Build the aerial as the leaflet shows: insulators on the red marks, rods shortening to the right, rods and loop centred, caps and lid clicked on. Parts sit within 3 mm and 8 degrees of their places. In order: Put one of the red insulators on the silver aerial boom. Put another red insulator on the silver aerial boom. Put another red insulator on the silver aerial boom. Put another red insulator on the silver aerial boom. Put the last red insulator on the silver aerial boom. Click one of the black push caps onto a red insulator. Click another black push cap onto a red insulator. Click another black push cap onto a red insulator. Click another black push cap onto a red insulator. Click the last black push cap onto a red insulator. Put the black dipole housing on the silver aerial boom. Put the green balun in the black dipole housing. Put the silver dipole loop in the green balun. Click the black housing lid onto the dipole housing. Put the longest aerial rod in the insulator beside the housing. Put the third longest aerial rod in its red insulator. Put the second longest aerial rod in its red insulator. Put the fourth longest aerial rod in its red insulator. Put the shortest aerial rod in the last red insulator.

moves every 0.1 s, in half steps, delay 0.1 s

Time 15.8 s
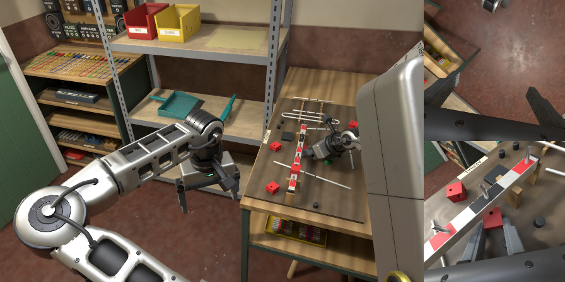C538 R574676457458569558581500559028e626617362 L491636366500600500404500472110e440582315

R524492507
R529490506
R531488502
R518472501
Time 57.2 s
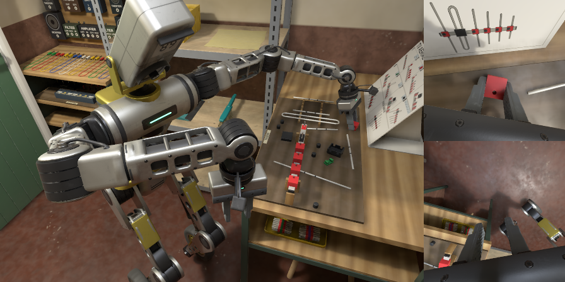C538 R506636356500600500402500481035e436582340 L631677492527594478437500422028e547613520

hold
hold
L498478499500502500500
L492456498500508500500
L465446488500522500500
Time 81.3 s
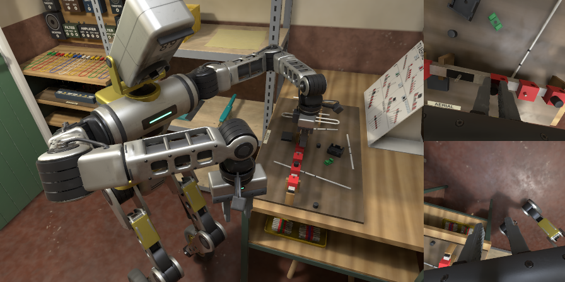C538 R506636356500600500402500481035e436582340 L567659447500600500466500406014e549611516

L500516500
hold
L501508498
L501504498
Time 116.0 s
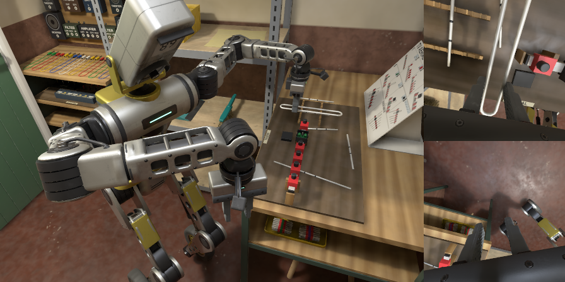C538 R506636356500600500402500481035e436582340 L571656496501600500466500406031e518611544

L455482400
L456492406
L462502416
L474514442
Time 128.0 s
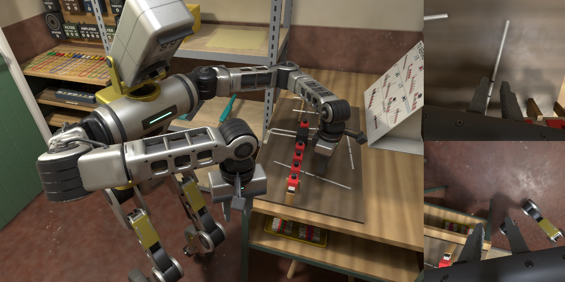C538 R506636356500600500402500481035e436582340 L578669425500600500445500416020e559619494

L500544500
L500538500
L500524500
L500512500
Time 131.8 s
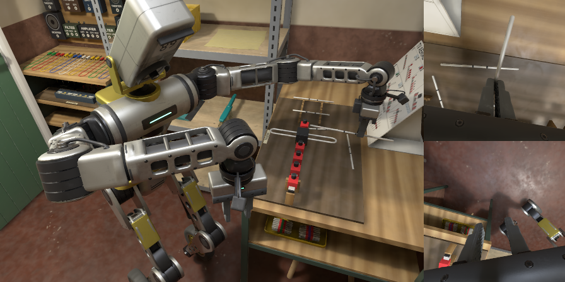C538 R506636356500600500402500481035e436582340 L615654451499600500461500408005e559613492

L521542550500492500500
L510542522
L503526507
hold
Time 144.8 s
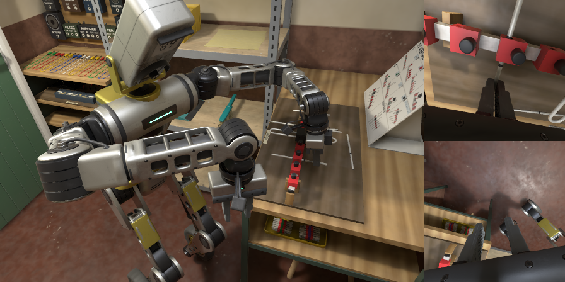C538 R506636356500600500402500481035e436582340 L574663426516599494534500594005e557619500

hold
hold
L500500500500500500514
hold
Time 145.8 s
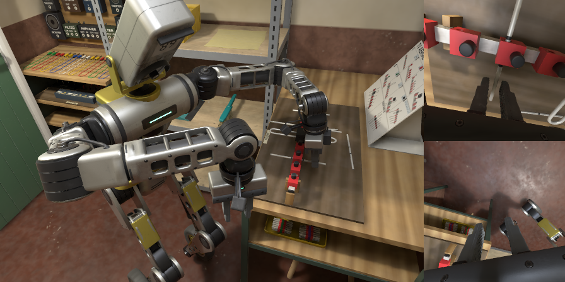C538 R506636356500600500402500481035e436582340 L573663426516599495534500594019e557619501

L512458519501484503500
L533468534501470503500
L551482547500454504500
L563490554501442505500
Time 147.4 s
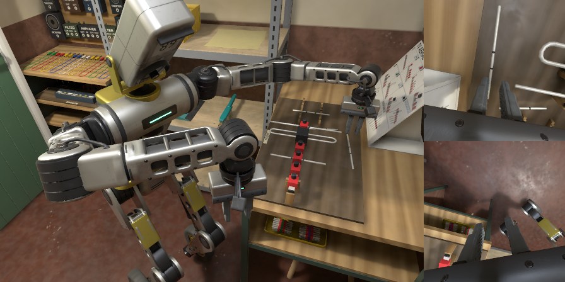C538 R506636356500600500402500481035e436582340 L616663464500600500405500530019e556618503

L507524504500492500500
hold
hold
L500500500
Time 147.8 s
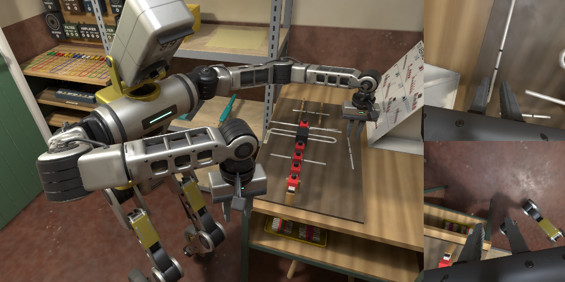C538 R506636356500600500402500481035e436582340 L617667465500600500403500525019e556619503

L500504500
L498512499
L497522501
L497536501e496504507
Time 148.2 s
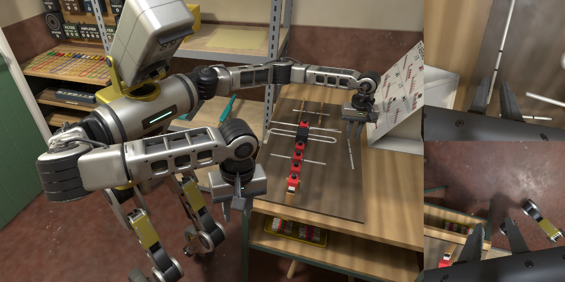C538 R506636356500600500402500481035e436582340 L617669465500600500403500525019e556619503

L500544500e499504502
L500538500
L500526500
L500512500
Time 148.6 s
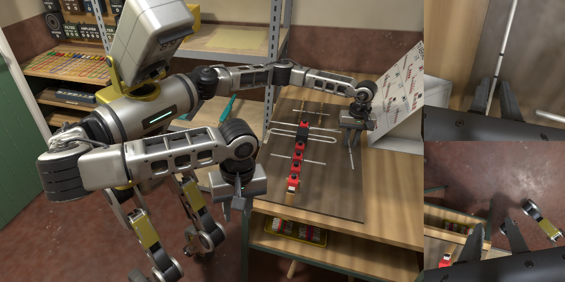C538 R506636356500600500402500481035e436582340 L617677465500600500403500525019e556621503

hold
hold
L500500500500498500482
hold
hold
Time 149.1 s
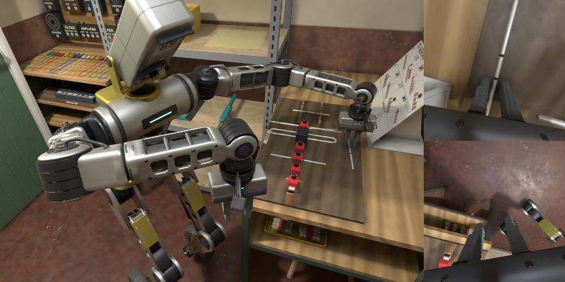C538 R506636356500600500402500481035e436582340 L617678465500600500403500524005e556621503

hold
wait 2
L498482496500508500500
L495466490500520500500
L488458474500540500500
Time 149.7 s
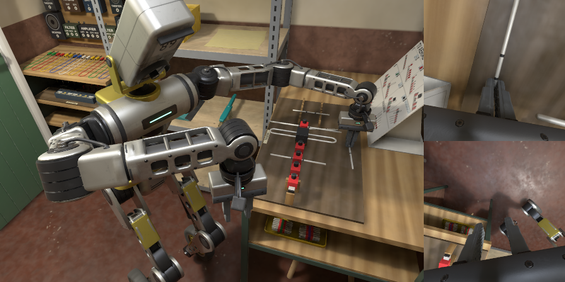C538 R506636356500600500402500481035e436582340 L616676464500600500404500528005e556620503

L480460460500558500500
L475466452500570500500
L475472452500576500500
L477476453500578500500
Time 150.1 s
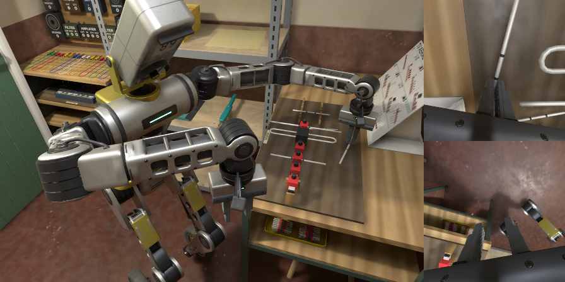C538 R506636356500600500402500481035e436582340 L613669457500600500422500562005e556619502

L478478454500578500500
L477480453500578500500
L477480453502576501500
L474482450501576503500
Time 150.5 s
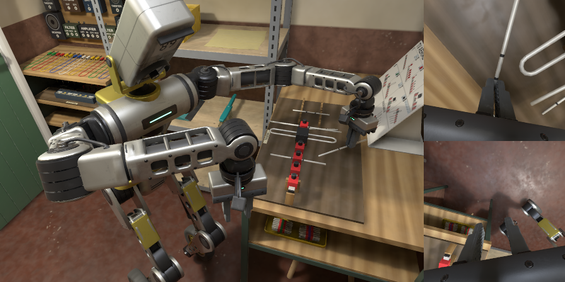C538 R506636356500600500402500481035e436582340 L607663445500600500477500597005e558618497

L474484447499572502500
L475488448500560500500
L477494456500546500500
L485508470500526500500
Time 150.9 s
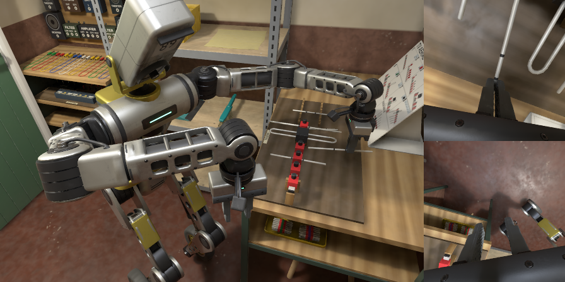C538 R506636356500600500402500481035e436582340 L602660436500600500522500598005e559618492

L492520486500510500500
L498516496
hold
L500500500
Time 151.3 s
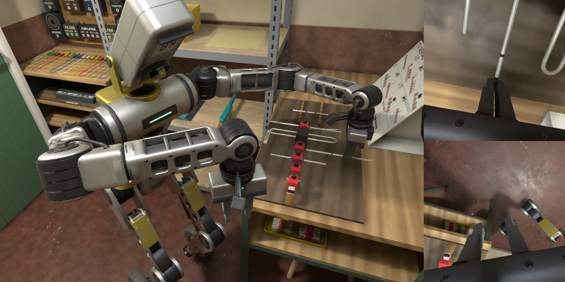C538 R506636356500600500402500481035e436582340 L600663431500600501534499594005e560619490

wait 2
L496500502
L493500503
L491500504
L488500504
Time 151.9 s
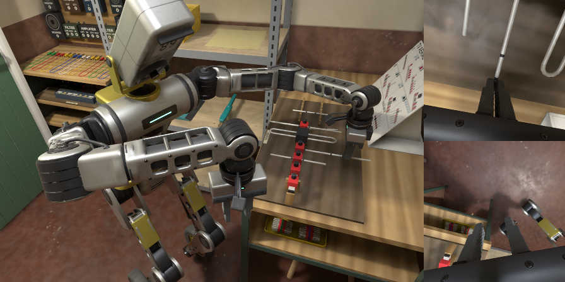C538 R506636356500600500402500481035e436582340 L599663432500600500533500594005e559619490

L484500507
L479500508
L475500511
L474500508
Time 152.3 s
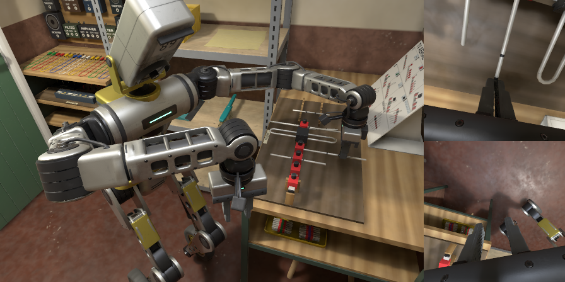C538 R506636356500600500402500481035e436582340 L595663433500600500533500594005e558619495

L482500506
hold
hold
hold
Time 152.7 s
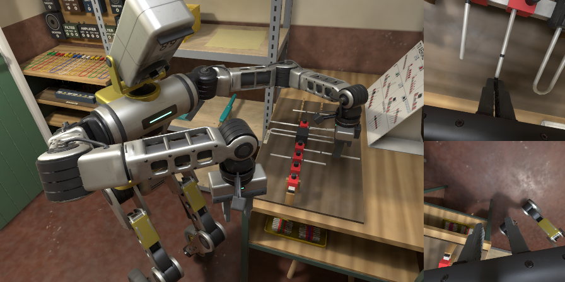C538 R506636356500600500402500481035e436582340 L592663434500600500533500594005e558619497

L484500507
L466500514
L449500518
L438500521
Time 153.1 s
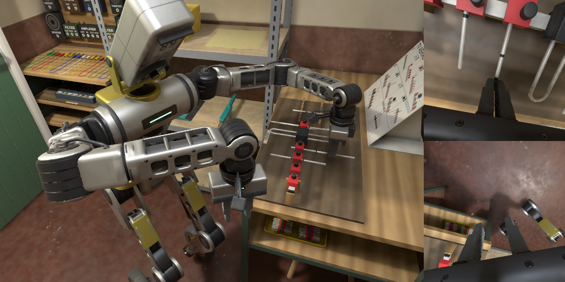C538 R506636356500600500402500481035e436582340 L587663436500600500533500594005e557619500

L434500524
L440500522
L455500517
L473500510
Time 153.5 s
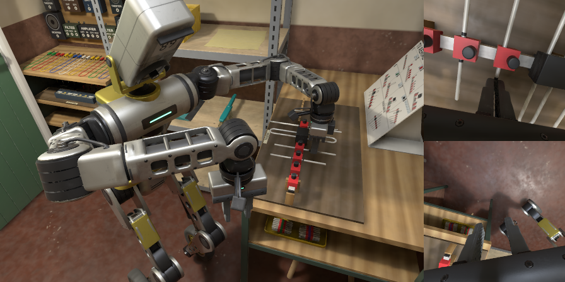C538 R506636356500600500402500481035e436582340 L574663441500600500533500594005e554618508

L488500504
hold
hold
hold
L501500498500500500514
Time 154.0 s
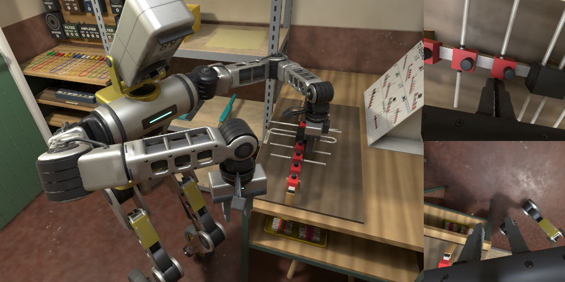C538 R506636356500600500402500481035e436582340 L572663442500600500533500594005e553617510

hold
L500500500
hold
hold
hold
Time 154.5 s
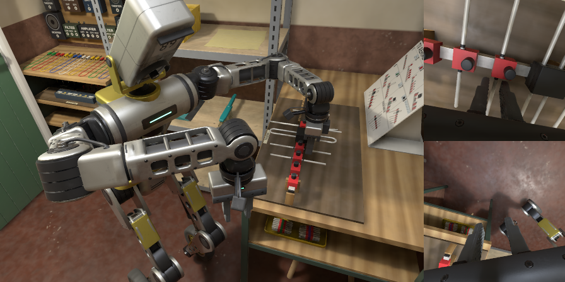C538 R506636356500600500402500481035e436582340 L572663442500600500533500594019e553617510

L501480503500494500500
L502460508500484500500
L504454528500468500500
L505460550500452500500
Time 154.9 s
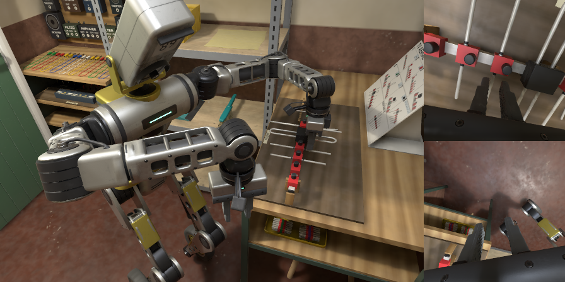C538 R506636356500600500402500481035e436582340 L572657443500600500525500597019e553617511

L507472565500440500500
L508486572500432500500
L509496573500428500500
L510500569500426500500
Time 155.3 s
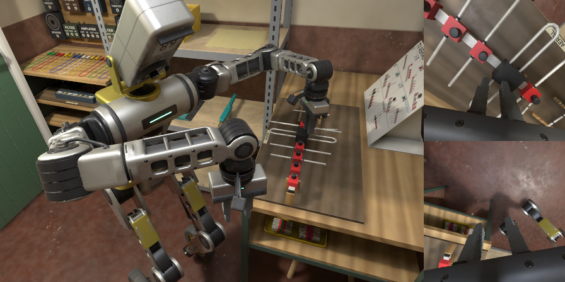C538 R506636356500600500402500481035e436582340 L574652457500600500478500598019e547613521

L509504566500424500500
L509506566500424500500e465492539
L508504563500424500500
L508504563500424500500
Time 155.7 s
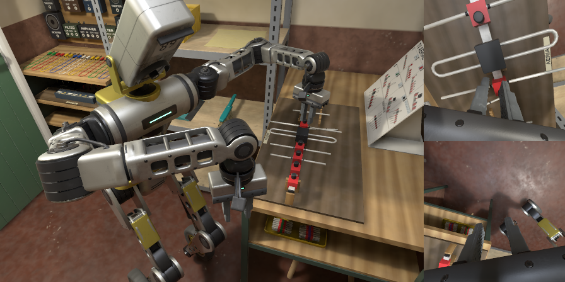C538 R506636356500600500402500481035e436582340 L576653472500600500429500570019e537610531

L508504563502422501500
L509504562500422500500
L508504561500422500500
L507504562500424500500
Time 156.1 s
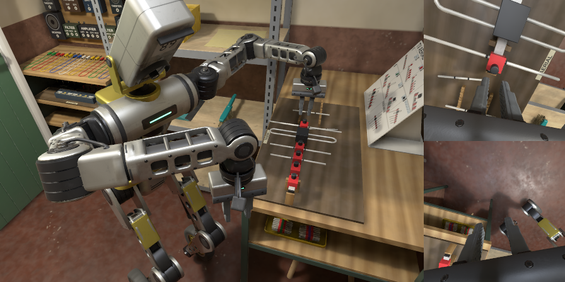C538 R506636356500600500402500481035e436582340 L577654486500600500402500519019e529608537

L508504563500424500500e467496520
L508504563500424500500e468498518
L509506566500424500500e473496514
L508508568502424501500
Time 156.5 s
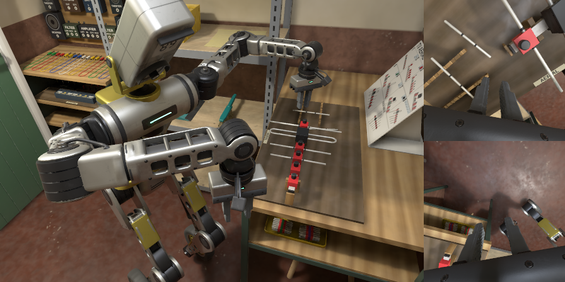C538 R506636356500600500402500481035e436582340 L579655500500600499408500462019e522606542

L510512569500426500500
L509520571501430498500
L508532568503434499500
L509542559502442501500e487504506
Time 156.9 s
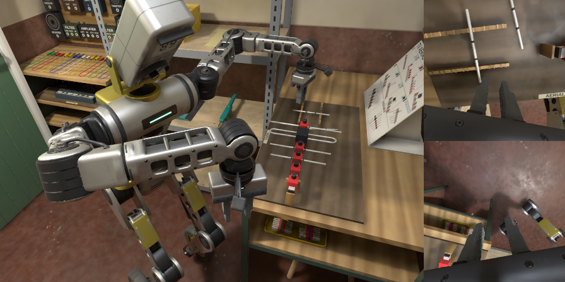C538 R506636356500600500402500481035e436582340 L581658515500600500441500419019e515604545

L507544539500458500500
L502540520501476498500
L500524507501490498500
hold
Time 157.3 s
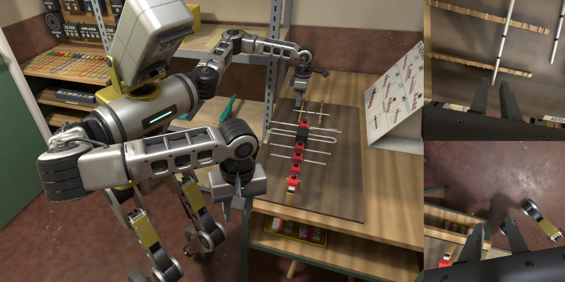C538 R506636356500600500402500481035e436582340 L582668522500600500466500406019e514605545

L500500500500500500500
hold
L498502499
L498512499
L498522499
L500528500
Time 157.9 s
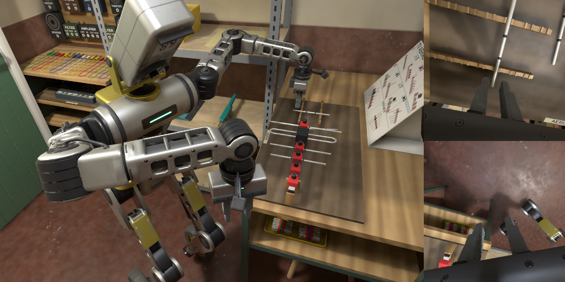C538 R506636356500600500402500481035e436582340 L582669522500600500466500406019e514605545

L500526500
L500524500
L500520500
L500512500
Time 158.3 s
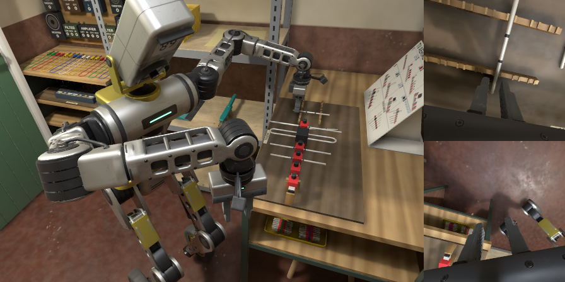C538 R506636356500600500402500481035e436582340 L581674522500600500466500406019e514605545

hold
hold
L500500500500500500482
hold
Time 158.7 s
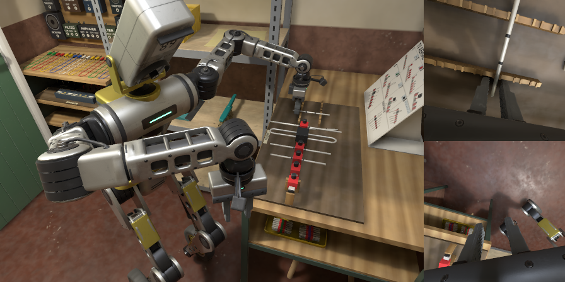C538 R506636356500600500402500481035e436582340 L581676522500600500466500406019e515605545

hold
hold
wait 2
L500478500
L499454497500502500500
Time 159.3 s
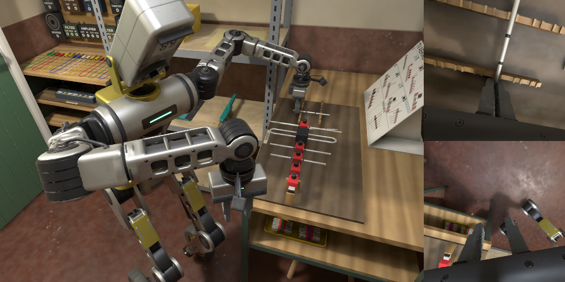C538 R506636356500600500402500481035e436582340 L581675522500600500466500406005e515605545

L500446484500510500500e500502500
L502452466500520500500
L507460439500534500500
L507468415500546500500
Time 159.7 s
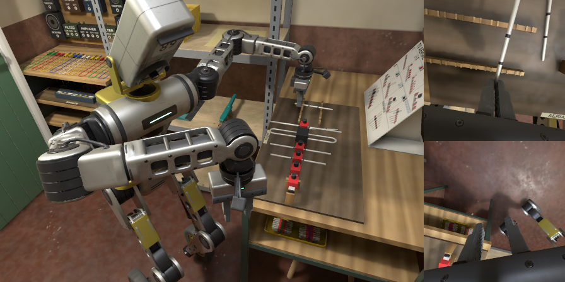C538 R506636356500600500402500481035e436582340 L582664517501600500456500410005e514605545

L506476408500556500500
L506482408500560500500
L507484411499562502500
L508486414499562502500
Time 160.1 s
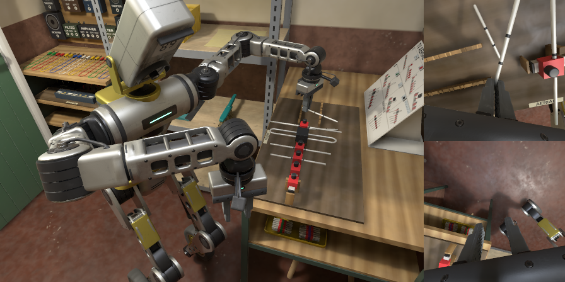C538 R506636356500600500402500481035e436582340 L584659495500600500419500441005e527607539

L507486415500564500500
L507486418500566500500
L506488420500568500500
L505488421498568499500
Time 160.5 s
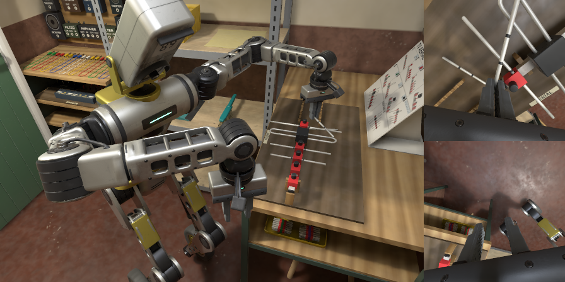C538 R506636356500600500402500481035e436582340 L585656479500600500402500481005e535609533

L505488421498568499500
L508486421500568500500
L507486422500568500500
L505488421500568500500e541508440
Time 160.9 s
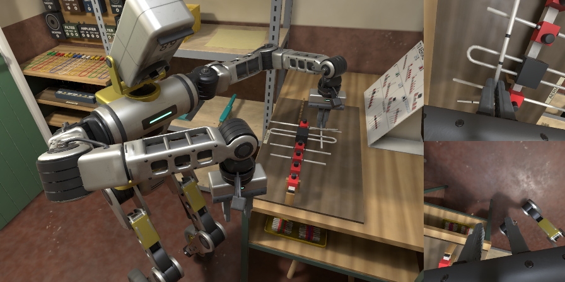C538 R506636356500600500402500481035e436582340 L587653462500600500405500532005e546613522

L505488421500570500500e538504437
L506488420500570500500e535504435
L508488421500568500500
L506486420498566499500
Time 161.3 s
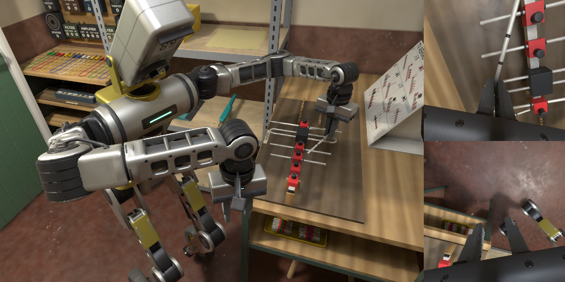C538 R506636356500600500402500481035e436582340 L588651444500600500434500575005e554615508

L505486419498566499500
L506486417500566500500
L508490414500564500500
L507498411499562497500
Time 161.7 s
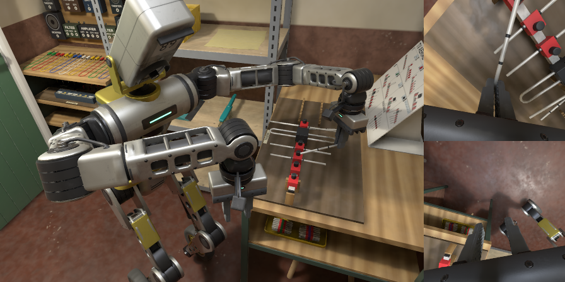C538 R506636356500600500402500481035e436582340 L589648426499600500479500598005e560615491

L506512417499554497500
L507526427500548500500
L505546445500542500500
L504562463498536499500
